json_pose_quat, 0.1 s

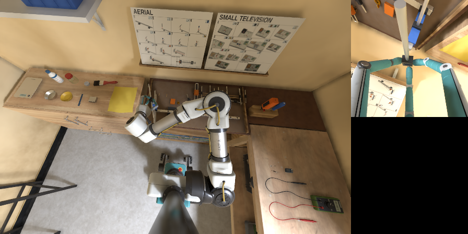R 536 220 239, 81 4 -58, 1 100 9, 18, tips 0 -23 200, 11 7 201, -8 4 199. Base. Camera 160 6 934, 36 4 -93, 10 -99 0
{"arm": {"position": [0.536, 0.220, 0.239], "rotation": [0.454, 0.026, 0.890, 0.037], "gripper": 0.018, "thumb": [0.000, -0.023, 0.200], "index": [0.011, 0.007, 0.201], "middle": [-0.008, 0.004, 0.199]}, "base": [0.000, 0.000, 0.000]}

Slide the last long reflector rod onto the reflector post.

{"arm": {"position": [0.535, 0.219, 0.238], "rotation": [0.455, 0.027, 0.889, 0.036], "gripper": 0.002, "thumb": [0.000, -0.015, 0.199], "index": [0.006, -0.004, 0.198]}, "base": [0.000, 0.000, 0.001]}
